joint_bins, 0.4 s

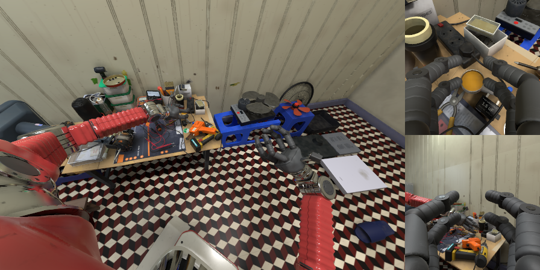R joints 42 2 -11 87 118 -68 -2, 610 20 601, 14 89 42, 98 -18 5, 35, tips 19 -25 146, 18 26 146, -18 26 146, -18 -26 147. L joints 38 60 -25 92 -143 23 -64, 712 476 419, 84 -6 -54, -7 -100 0, 28, tips 19 22 146, 18 -22 147, -18 -23 147, -18 24 147. Torso joints 54. Camera 249 42 955, 53 35 -77, 55 -84 0

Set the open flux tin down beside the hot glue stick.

128 128 128 128 128 128 128 71 128 128 128 128 128 128 128 128 128 128 128 128 147 114 115 108 130 128 116 57 128 128 128 128 128 128 128 129 128 128 127 128 128
